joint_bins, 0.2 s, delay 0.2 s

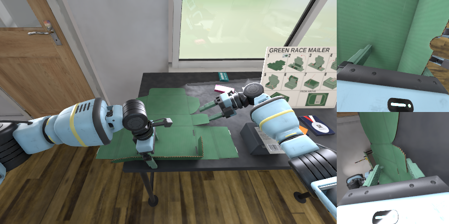R joints 80 25 -34 54 96 -85 10, 631 -172 49, -1 83 -56, 0 -56 -83, 71. L joints 99 29 -85 104 77 -78 -15, 462 54 18, -2 -21 -98, -100 -2 3, 109. Torso joints 384. Base. Head 0 46. Camera 202 0 508, 70 0 -72, 0 -100 0

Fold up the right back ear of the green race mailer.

128 128 128 127 128 128 127 163 128 128 128 128 128 128 128 255 128 128 128 128 128 128
